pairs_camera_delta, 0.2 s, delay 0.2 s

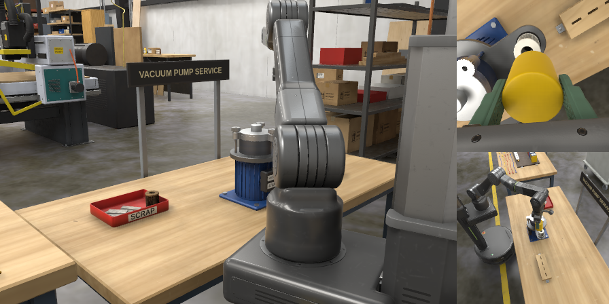R 211 -176 1454, 0 97 25, 95 -8 29, 57. Base. Camera 514, 0 -97 -25

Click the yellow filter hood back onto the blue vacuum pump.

position x=-12 y=+32 z=+21 rotation rx=+0.1 ry=-0.1 rz=+0.1 grip=-9 | base forward=+0 left=+0 turn_left=+0.0
